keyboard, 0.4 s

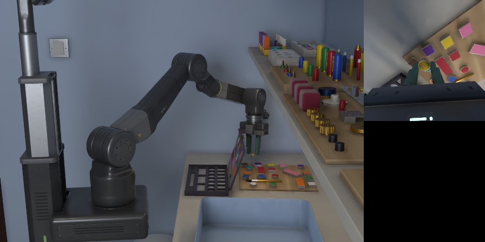R 282 656 2003, -4 99 -14, 81 -5 -58, 26. Base. Camera 731, 0 25 97, 100 2 0

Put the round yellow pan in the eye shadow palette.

> a79 r2 w42 q2 l1 x26
